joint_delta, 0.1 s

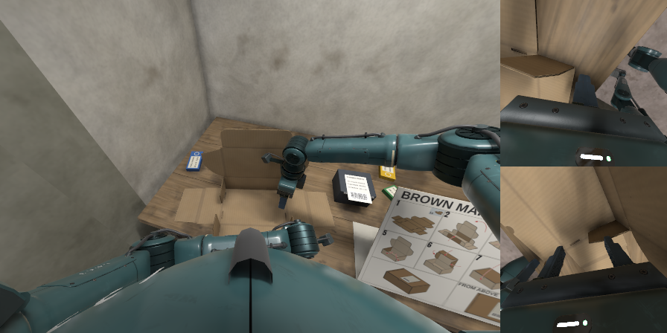R joints 78 28 -107 87 80 -67 -6, 466 -118 86, 0 1 -100, 93 -36 -1, 74. L joints 34 -4 -84 87 24 -93 -7, 296 -110 24, 18 -1 -98, -98 3 -18, 0. Torso joints 505. Base. Head 0 48. Camera 107 0 631, 67 0 -74, 0 -100 0

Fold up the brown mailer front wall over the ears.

R491497498490503504491501 L499497509468517521480501 B500500500 E499500
